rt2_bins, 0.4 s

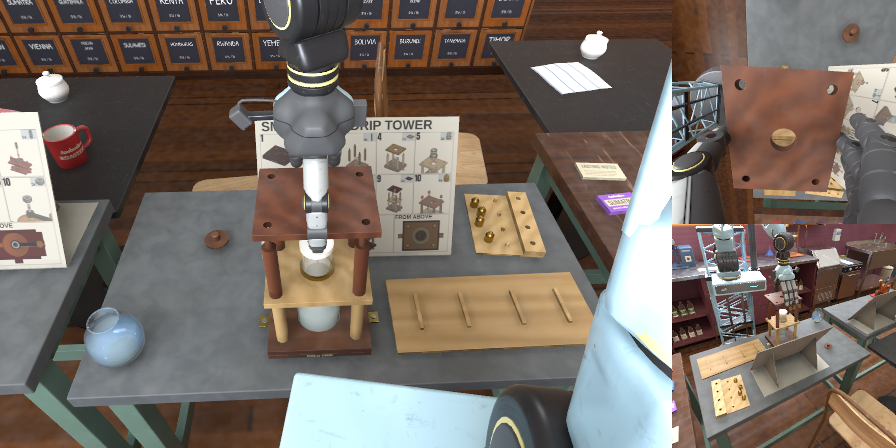R 448 255 329, 0 1 -100, 98 18 0, 137, tips 0 -82 177, 30 95 176, 0 78 179, -30 95 176. Camera -33 167 765, 70 9 -71, 13 -99 1

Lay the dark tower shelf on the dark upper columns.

0 128 129 122 128 130 126 51 128 128 128 128 128 128 128 128 128 128 128 128
